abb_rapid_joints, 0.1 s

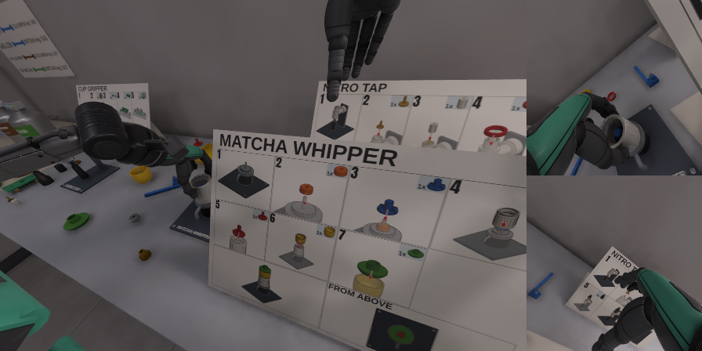R joints 121 11 -65 87 -111 109 -112, 513 45 1131, 0 0 -100, 100 0 0, 96, tips 15 -12 123, 21 106 124, 4 106 125, -13 107 122, -28 104 102. L joints 90 103 -66 140 76 -66 43, 426 319 920, 1 0 -100, -100 -2 -1, 50, tips 15 -14 125, 24 -79 125, 7 -79 126, -9 -40 66, -21 -39 60. Torso joints 155. Base. Head 22 27. Camera 192 34 1203, 69 33 -64, 36 -93 -9
T_ROB_R: MoveAbsJ [121.5,11.0,-64.6,87.2,-111.4,109.3,-111.9], vmax, fine, tool0;
T_ROB_R: g_MoveTo 96.0;
T_ROB_R: Set_thumb [14.9,-11.9,123.1];
T_ROB_R: Set_index [21.1,105.6,124.2];
T_ROB_R: Set_middle [3.9,106.2,125.3];
T_ROB_R: Set_ring [-12.6,106.7,121.6];
T_ROB_R: Set_little [-28.2,104.3,102.2];
T_ROB_L: MoveAbsJ [90.2,103.0,-65.8,140.1,75.5,-65.7,43.5], vmax, fine, tool0;
T_ROB_L: g_MoveTo 50.2;
T_ROB_L: Set_thumb [15.1,-13.7,124.7];
T_ROB_L: Set_index [23.6,-78.8,125.4];
T_ROB_L: Set_middle [6.6,-79.0,125.6];
T_ROB_L: Set_ring [-9.4,-40.2,65.8];
T_ROB_L: Set_little [-20.8,-39.1,59.6];
Set_torso [155.2];
Set_base [0.0,0.0,0.0];
Set_head [22.0,26.9];

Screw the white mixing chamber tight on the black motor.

T_ROB_R: MoveAbsJ [121.4,11.0,-64.6,87.2,-111.4,109.3,-111.8], vmax, fine, tool0;
T_ROB_L: MoveAbsJ [92.5,104.5,-68.7,137.7,82.6,-61.1,28.1], vmax, fine, tool0;
T_ROB_L: g_MoveTo 34.7;
T_ROB_L: Set_thumb [16.1,-28.7,122.7];
T_ROB_L: Set_index [22.6,-72.8,124.4];
T_ROB_L: Set_middle [6.6,-74.0,123.6];
T_ROB_L: Set_ring [-10.4,-40.2,63.8];
T_ROB_L: Set_little [-20.8,-39.1,57.6];
